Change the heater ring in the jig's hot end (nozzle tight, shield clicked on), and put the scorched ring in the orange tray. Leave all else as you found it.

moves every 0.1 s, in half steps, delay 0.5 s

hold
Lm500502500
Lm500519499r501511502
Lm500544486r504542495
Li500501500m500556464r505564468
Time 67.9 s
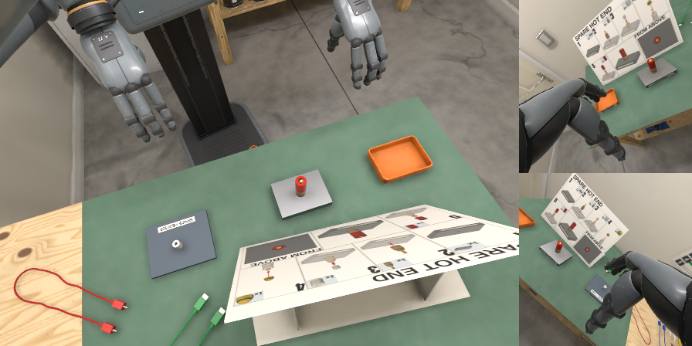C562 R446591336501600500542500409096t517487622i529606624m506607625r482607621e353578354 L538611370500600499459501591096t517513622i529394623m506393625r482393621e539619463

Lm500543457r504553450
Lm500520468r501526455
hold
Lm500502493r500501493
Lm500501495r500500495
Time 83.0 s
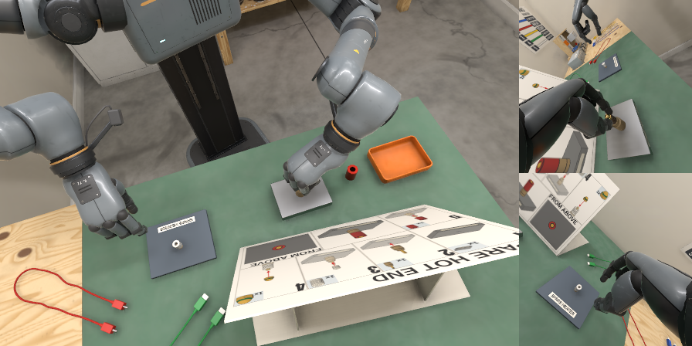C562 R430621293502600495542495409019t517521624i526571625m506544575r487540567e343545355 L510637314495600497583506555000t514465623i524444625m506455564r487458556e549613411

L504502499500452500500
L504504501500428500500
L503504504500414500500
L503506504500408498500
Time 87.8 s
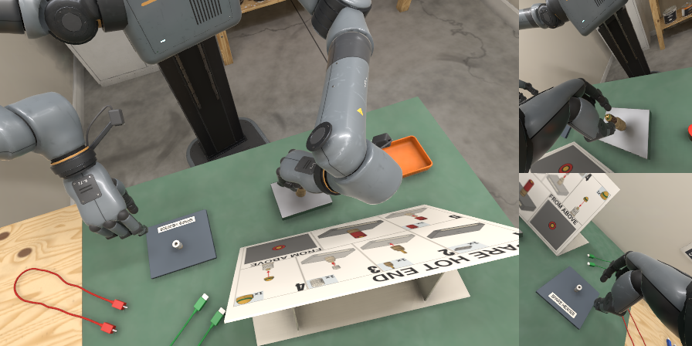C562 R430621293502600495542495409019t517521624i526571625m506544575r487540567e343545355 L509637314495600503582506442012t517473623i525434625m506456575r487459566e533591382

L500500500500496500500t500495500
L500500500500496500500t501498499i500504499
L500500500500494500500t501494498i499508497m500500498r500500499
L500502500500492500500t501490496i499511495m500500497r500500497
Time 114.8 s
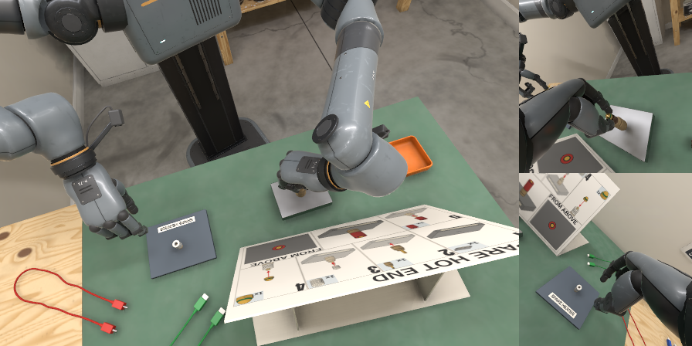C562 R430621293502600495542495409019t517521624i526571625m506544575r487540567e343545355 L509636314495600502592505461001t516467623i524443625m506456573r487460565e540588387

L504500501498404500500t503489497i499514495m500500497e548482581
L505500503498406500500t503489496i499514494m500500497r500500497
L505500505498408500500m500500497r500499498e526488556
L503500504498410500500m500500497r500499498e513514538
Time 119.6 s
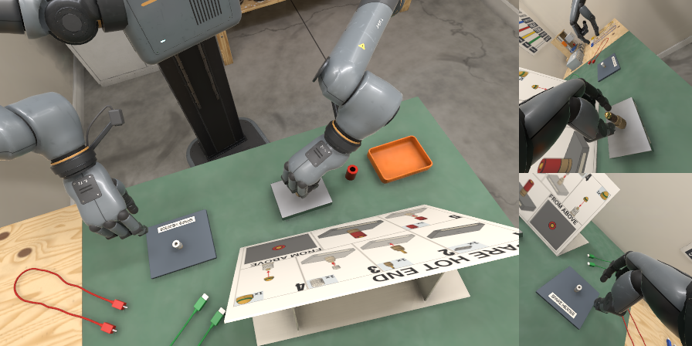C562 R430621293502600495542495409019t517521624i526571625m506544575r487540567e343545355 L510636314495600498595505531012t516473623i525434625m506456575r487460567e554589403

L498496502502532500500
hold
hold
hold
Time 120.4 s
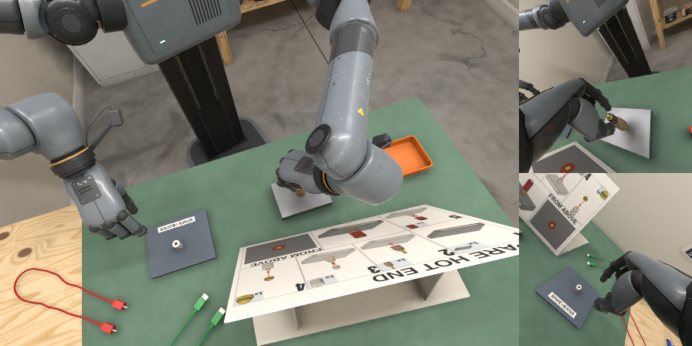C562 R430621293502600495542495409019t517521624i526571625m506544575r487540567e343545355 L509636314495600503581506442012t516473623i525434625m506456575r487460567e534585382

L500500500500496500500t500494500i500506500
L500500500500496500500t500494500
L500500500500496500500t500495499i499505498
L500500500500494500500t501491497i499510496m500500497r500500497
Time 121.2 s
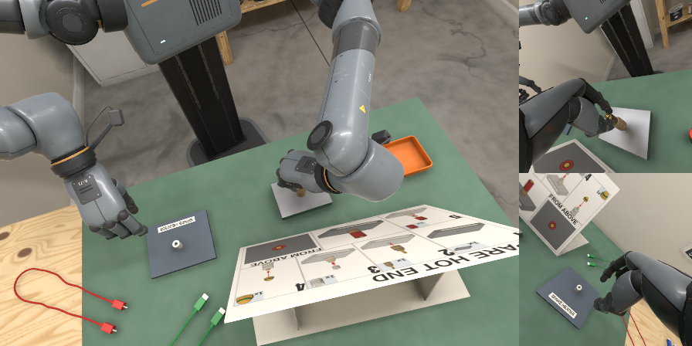C562 R430621293502600495542495409019t517521624i526571625m506544575r487540567e343545355 L509636314496600503584505446001t517467624i524442626m506456575r487460567e536585383

L502500500498426500500t503487496m500500497r500500497e566506564
L504500501498412500500i499513495m500500497r500500497
L504500501500406500500m500500497e568490590
L504500501500404500500i499514494m500500497r500499497
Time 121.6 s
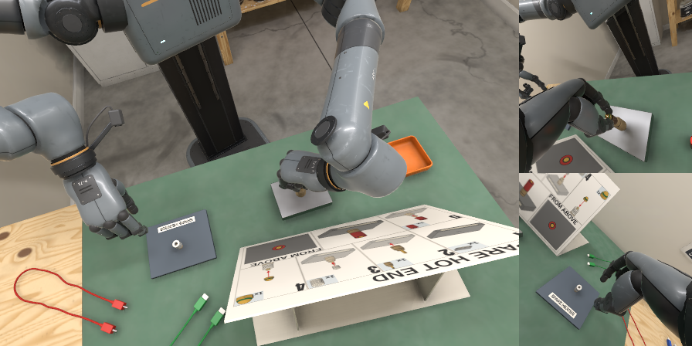C562 R430621293502600495542495409019t517521624i526571625m506544575r487540567e343545355 L509636314496600503590505456000t516466624i524443625m506456572r487460564e540586387

L504500501500408500500
L504500501498410500500m500500497
L505500503498414500500m500499498r500499499
L503500504498418500500e515498538
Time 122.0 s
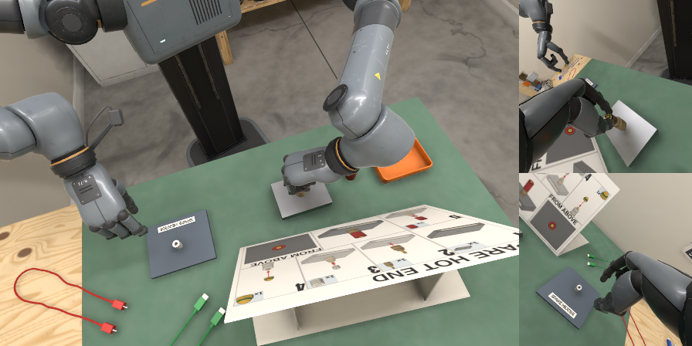C562 R430621293502600495542495409019t517521624i526571625m506544575r487540567e343545355 L510636314495600499599505513000t516465623i524443625m506456568r487460560e554586403

L503500504500418498500
L503500504500416498500
L501500504498412498500
L501500504500406498500
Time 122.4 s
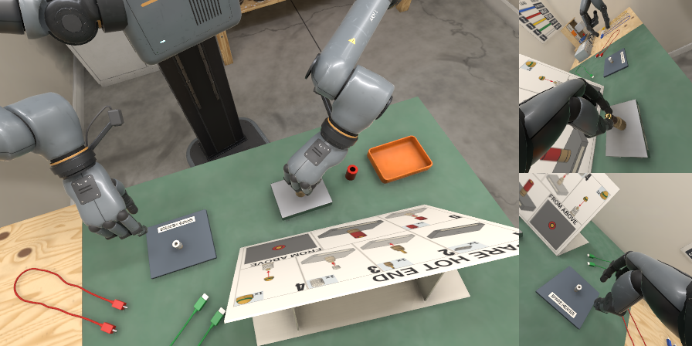C562 R430621293502600495542495409019t517521624i526571625m506544575r487540567e343545355 L510636314497600497568505573000t516465623i524443625m506456565r487459557e562581416

L501500504499404496500
L501500504499404496500
L501500504501406496500e455524426
L499500504501418496500
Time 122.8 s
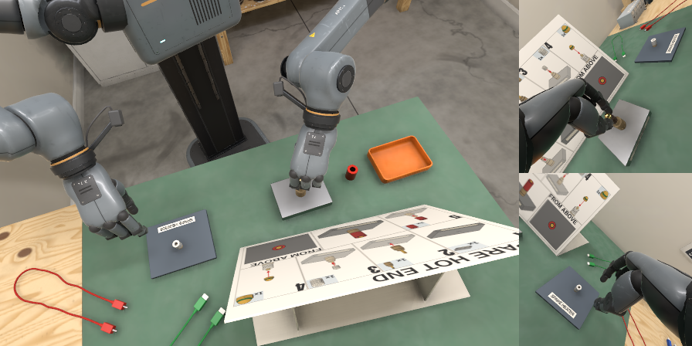C562 R430621293502600495542495409019t517521624i526571625m506544575r487540567e343545355 L510636315499600495513505599000t515465623i524443625m506455564r487458557e562586418

L499500504501436496500
L501500504502466498500
Lt505488496r500499500
L501500504502498498500
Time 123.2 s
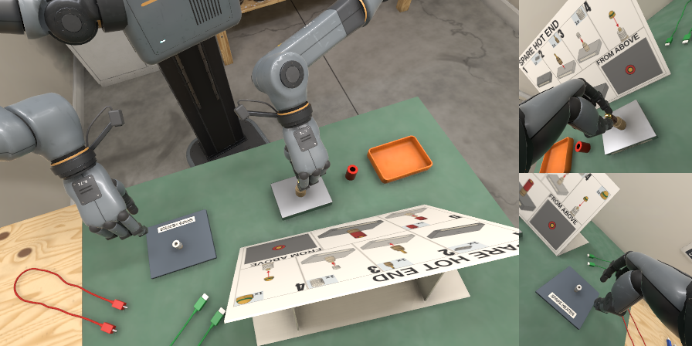C562 R430621293502600495542495409019t517521624i526571625m506544575r487540567e343545355 L510636315501600495445505584000t516465623i524442625m506455564r487458557e555593406

hold
hold
L500500502502502500500t502492498i499509497
L500500502502504500500t500498499i500502499
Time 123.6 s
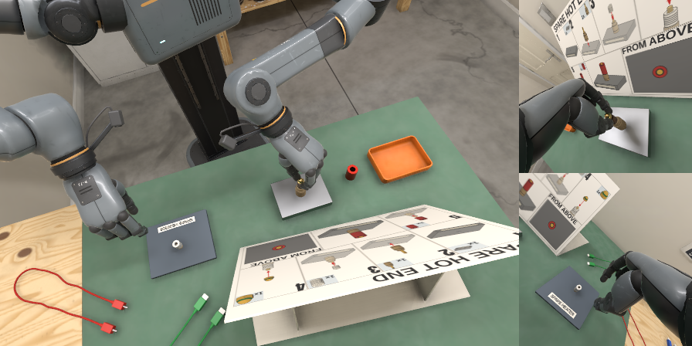C562 R430621292502600495542495409019t517521624i526571625m506544575r487540567e343545355 L510636315504600496419505558000t516465623i524443625m506455564r487458557e550596399

L500500502502506498500t500501500i500499500
L500500502502512498500t500501500i500499500
L502500500500526500500t500502500i500499500
L502500500500542502500t500503500i500498500e528484534
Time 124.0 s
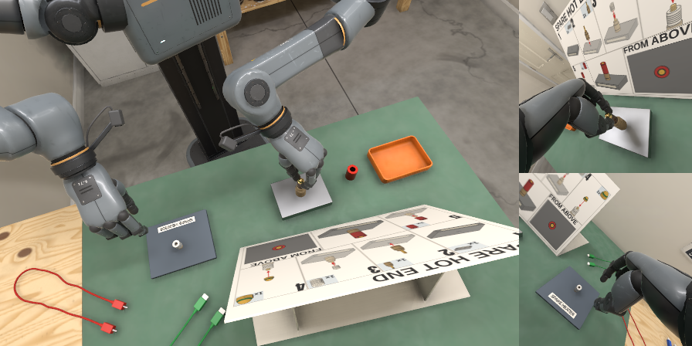C562 R430621293502600495542495409019t517521624i526571625m506544575r487540567e343545355 L510636316504600496418506557000t517465623i524442625m506455564r486457557e550596399

L502500500500568500500t500507500i501494500m500501503r500501502
L504500499500590500500i501493499m500500506r500502506
L504498499500600502500i501496500m500500506r500503507e543470574
L504498497498600502500m500500506r500502506
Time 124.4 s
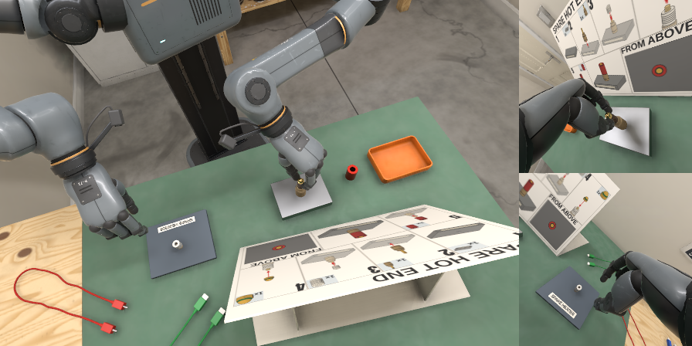C562 R430621293502600495542495409019t517521624i526571625m506544575r487540567e343545355 L510636316505600497423506564002t517466623i525440625m506455564r486457557e551595401

L501496496498594502500m500500505r500501504
L501498496500588502500m500501504r500500503e511452514
L501498496500584502500m500500503
L501498496498580502500
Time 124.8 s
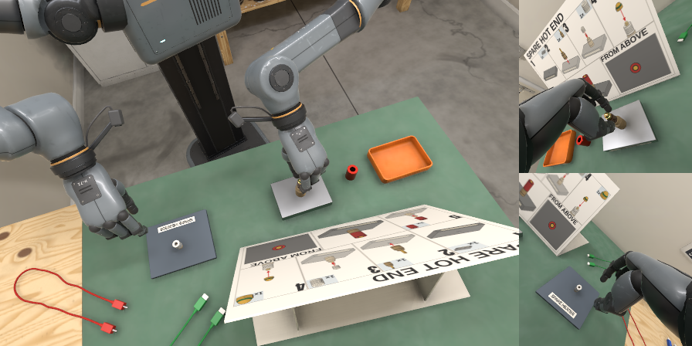C562 R430621293502600495542495409019t517521624i526571625m506544575r487540567e343545355 L510636315503600496468505595011t517472623i525434625m506456568r487459560e560590414

L501498496499578504500
L499496496500582502500e482500456
L495496497500588502500
L495496497500594502500
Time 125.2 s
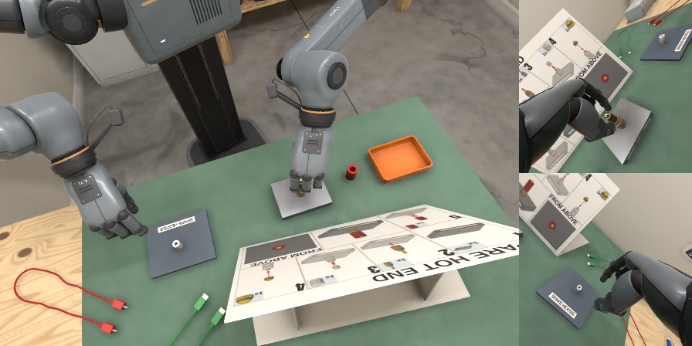C562 R430621293502600495542495409019t517521624i526571625m506544575r487540567e343545355 L510636315499600496536504593012t517473623i525434625m506456574r487460566e562581418

L496500499502600502500
L496500499502602502500e432508408
L494500499502602502500
L494498501502592500500
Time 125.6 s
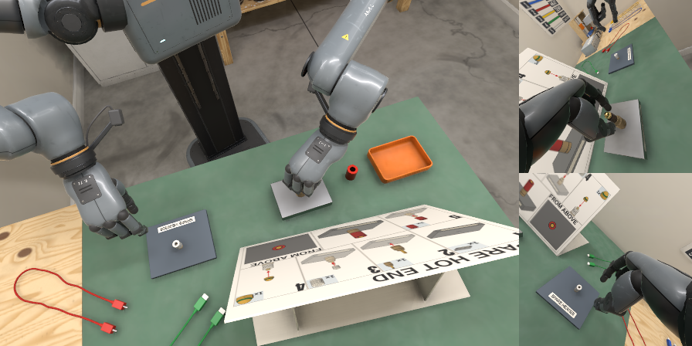C562 R430621293502600495542495409019t517521624i526571625m506544575r487540567e344545355 L510636314497600496582505556012t517473623i525434625m506456575r487460566e559581410

L494498501502576500500
L498498502502548498500
L498498502502520498500
hold
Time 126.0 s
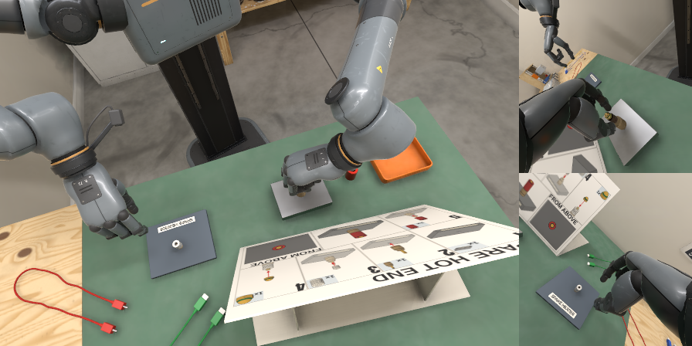C562 R430621293502600495542495409019t517521624i526571625m506544575r487540567e344544356 L510636314494600500597506477012t517473623i525434625m506456575r487460566e545584391

hold
L500500502500498500500i500502500
L500500500500496500500t500496500i500506500
L502500500
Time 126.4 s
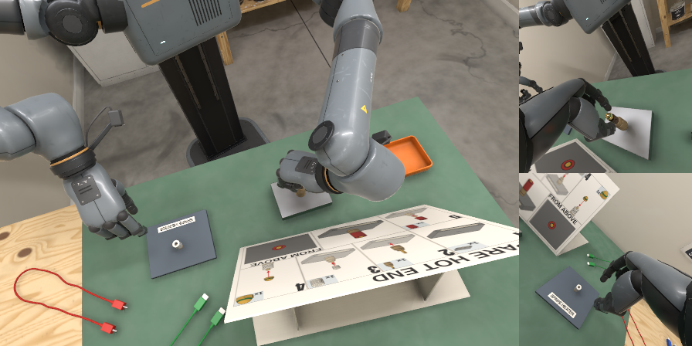C562 R430621293502600495542495409019t517521624i526571625m506544575r487540567e344544356 L509636314495600503582506443012t517473623i525434625m506456575r487460566e535584382

L502500500500496500500i500506500
L500500502500496500500t500497501i500506500
L500500502500496500500t500497501
L500500500500494500500t500496500
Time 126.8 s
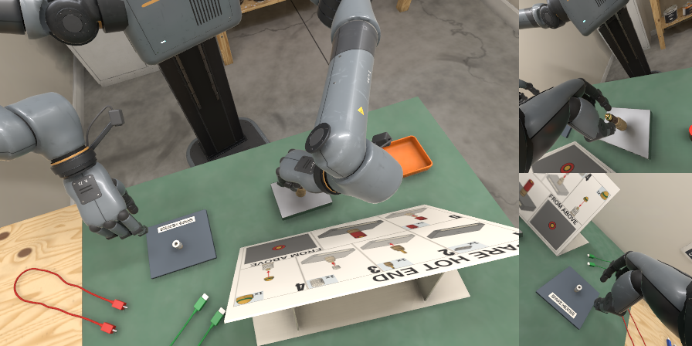C562 R430621293502600495542495409019t517521624i526571625m506544575r487540567e344544356 L509636314495600503582506443012t517473623i525435625m506456575r487460566e535584382

L502500500500494500500t500498499i500503499e504494501
L502500500500490500500t500495498i499508497m500500499r500500499
L500500500500482500500t501491497i499512495m500500497r500500497
L502500500500466500500t501488496i499515494
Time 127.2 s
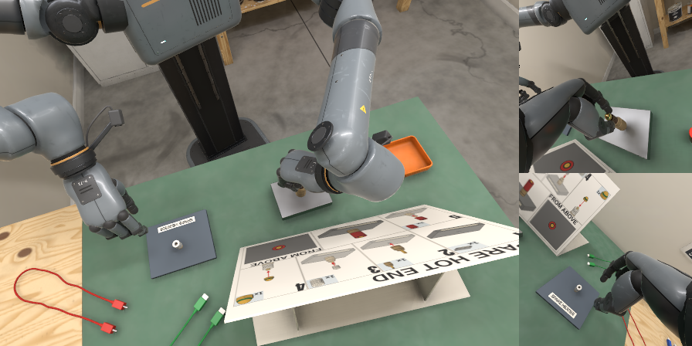C562 R430621293502600495542495409019t517521624i526571625m506544575r487540567e344544356 L509636314495600503584506446004t517469624i525441625m506456575r487460566e536584383

L504500499500446500500t502487496i499515494m500500497r500500497
L504500499500422500500t503487496i499515494m500500497r500500497e569500570
L504500499500402500500m500500497r500500497
L504500501500392500500m500500497r500500497
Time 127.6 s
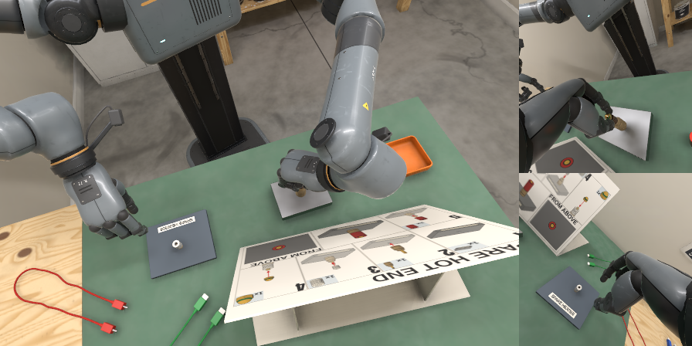C562 R430621293502600495542495409019t517521624i526571625m506544575r487540567e343545355 L509636314495600503587506452001t517467623i524443625m506456574r487460566e538584385

L506500501500394498500m500500497r500500497e560468593
L504498501498404500500e543448574
L504500501498418500500m500500497r500499498
L504500501498424500500
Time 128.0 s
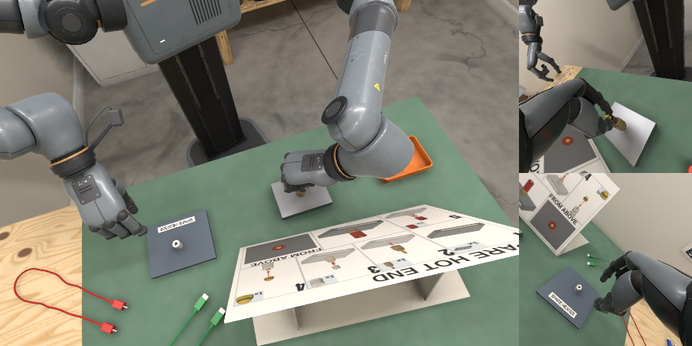C562 R430621293502600495542495409019t517521624i526571625m506544575r487540567e343544355 L509636314495600501600505497000t516466623i524443625m506456570r487460562e552584398

L505500503498428500500e514498532
L503500504498430500500m500499498r500499499e509540527
L503502504500426498500e502564512
L503500504500414498500
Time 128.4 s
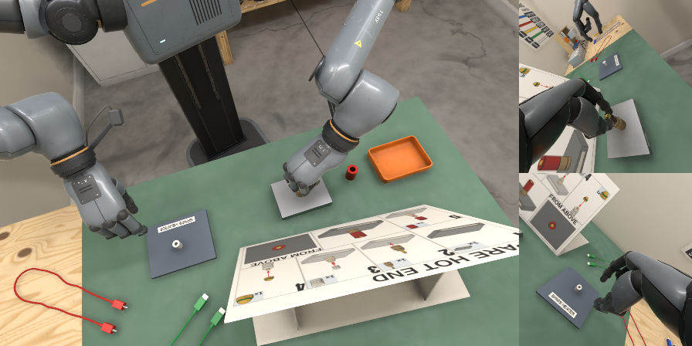C562 R430621293502600495542495409019t517521624i526571625m506544575r487540567e343544355 L510636314497600497571504570000t516466623i524443625m506456567r487460559e561576414

L503500504498404498500
L501500504498412498500
L501500504500430498500
L501500504500458498500
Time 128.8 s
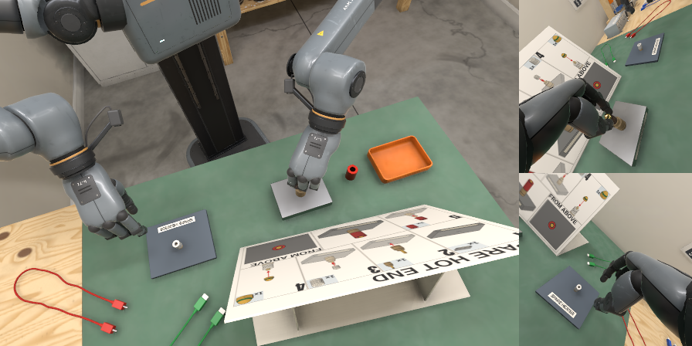C562 R430621293502600495542495409019t517521624i526571625m506544575r487540567e344544355 L510636315498600496532505595000t516465623i524443625m506455565r487458558e563581419

hold
hold
L502500502502500498500t505489497r500499499
hold
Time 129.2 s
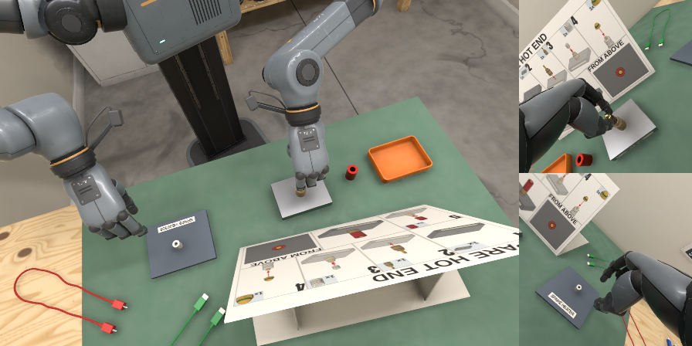C562 R430621293502600495542495409019t517521624i526571625m506544575r487540567e344544355 L510636315501600495469505595000t516465623i524443625m506455564r487458557e559589412

Lt503491498i499512496
L502500502500502500500t500497499i500504499r500501500
L502498502500504500500t499500500i500499500r500501501
L502498502502506500500t499501500i500499500
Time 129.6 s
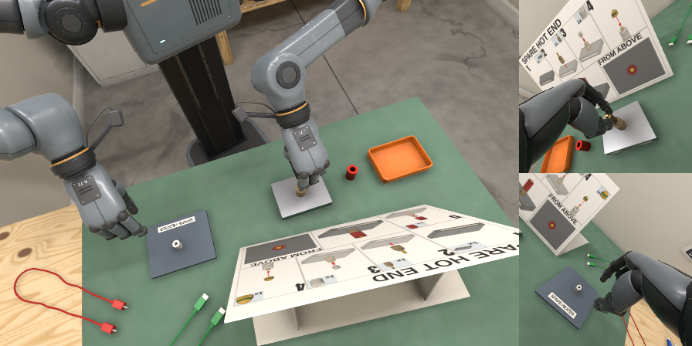C562 R430621293502600495542495409019t517521624i526571625m506544575r487540567e344544355 L510636315502600494458506591000t516465623i524443625m506455564r487458557e558590411

L502500500502510500500t499502500i500498500
L502500500500524500500
L500500500500544500500t500506500i501493499m500500502r500500501
L500500500500570500500m500501505r500501505e521472539
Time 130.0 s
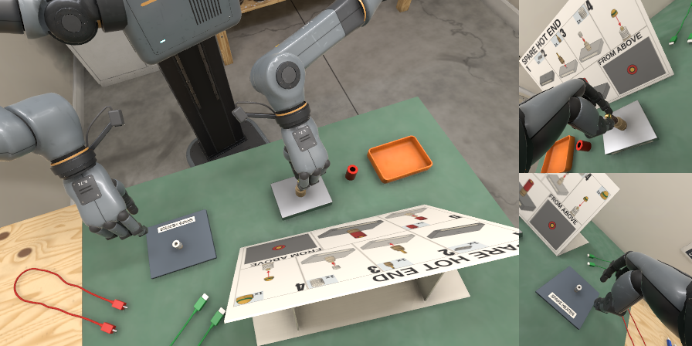C562 R430621293502600495542495409019t517521624i526571625m506544575r487540567e344544355 L510636315502600494459506591001t517466623i524442626m506455564r486458556e558590411

L500500498500590502500m500502507r500501505
L502498498500590502500m500501508r500501506e511452516
L503498495498584502500r500501505
L501498496498578502500m500500504
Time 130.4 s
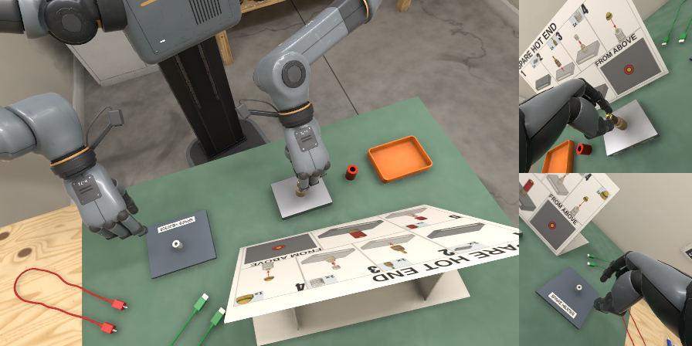C562 R430621293502600495542495409019t517521624i526571625m506544575r487540567e344544355 L510636315502600495472505596004t516468623i525440626m506455564r487458557e560588414

L499498496500576502500m500500502
L497496496500578502500r500500501e483526462
L498498498500584502500t501500500e473556450
L496502501502594502500
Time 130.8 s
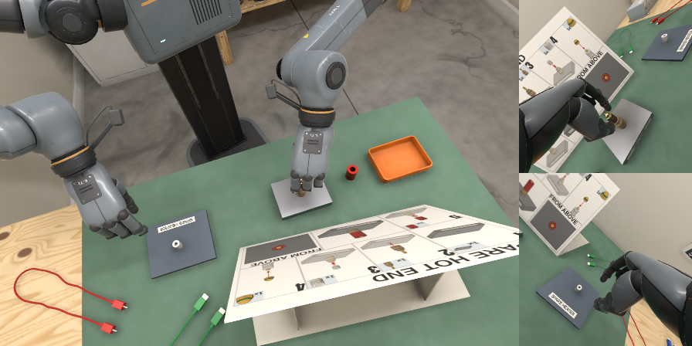C562 R430621293502600495542495409019t517521624i526571625m506544575r487540567e344544355 L510636315499600496534504594011t516473623i525434625m506457572r487459563e563579418

L496502499502598502500
L496500499500586502500
L496498501500562502500
L498498502502532500500
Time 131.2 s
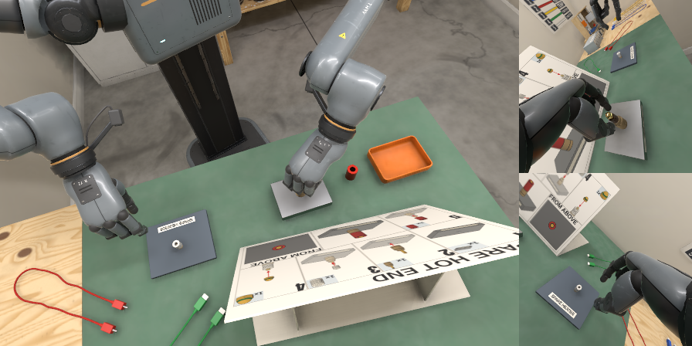C562 R430621293502600495542495409019t517521624i526571625m506544575r487540567e344544355 L510636314497600496580505560012t516473623i525434625m506456575r487460566e559584411

hold
L500500502
hold
Lt500496500i500504500
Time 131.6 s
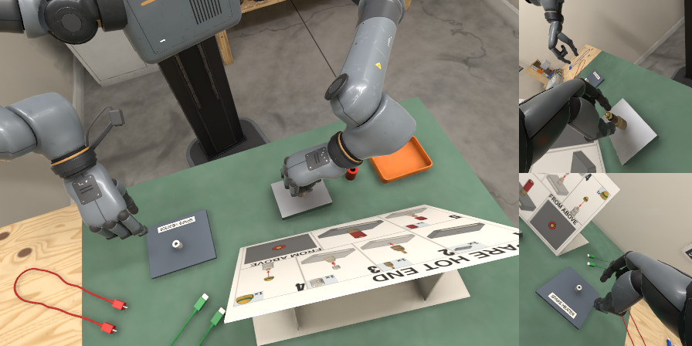C562 R430621293502600495542495409019t517521624i526571625m506544575r487540567e344544355 L510636314494600499600506499012t517473623i525434625m506456575r487460566e549588396

L500500502500496500500
L500498502i500504500
L500498502500496500500t500497500i500504500
L500498500500496500500t500497500i500504500
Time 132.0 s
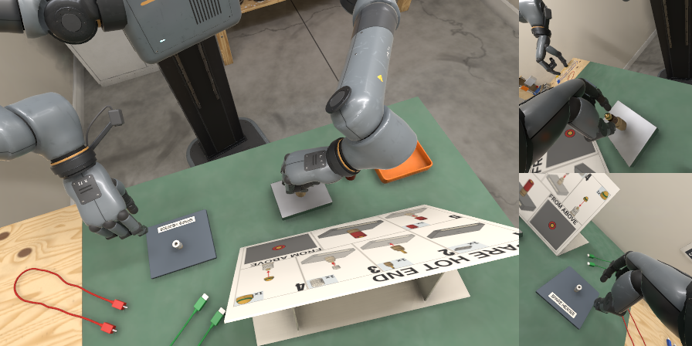C562 R430621293502600495542495409019t517521624i526571625m506544575r487540567e344544355 L510636314494600500599506491012t517473623i525434625m506456575r487460566e548588395

L500500500500496500500t500497500i500505500
L500500500500496500500t500497500i500504500
L500500502500494500500t500501500i500501500
L502500502500492500500t500496499i500504498m500500499
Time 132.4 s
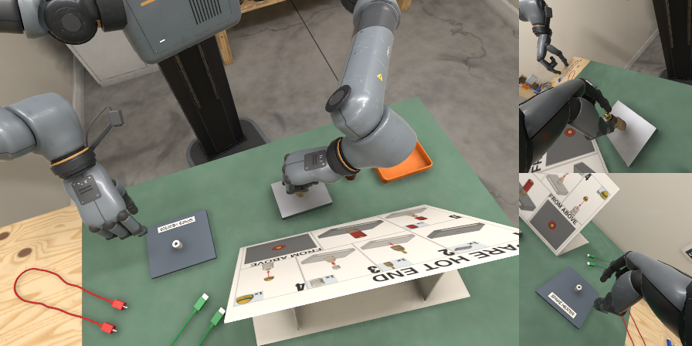C562 R430621293502600495542495409019t517521624i526571625m506544575r487540567e344544355 L510636314494600500600506493005t517469623i525438625m506456575r487460566e549588396

L502500500500488500500t501491497i500508496m500500497r500500497e510494510
L500500500500478500500i499509496
L502498500500460500500t501496499i500505499m500500497r500500497
L502498500500442500500m500500497r500500497
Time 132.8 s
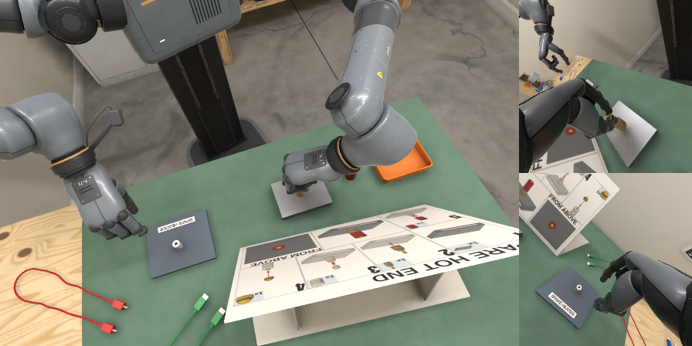C562 R430621293502600495542495409019t517521624i526571625m506544575r487540567e344544355 L510636314494600500600506496002t517467624i525441625m506456575r487460566e550588397

L502498502500430498500m500500497r500500497
L502498502500426498500t501495499i500507498m500500497e534478557
L502500500500430500500t501494498i500508496m500500497r500500497
L502500500498444500500t501493498i499510496m500500497
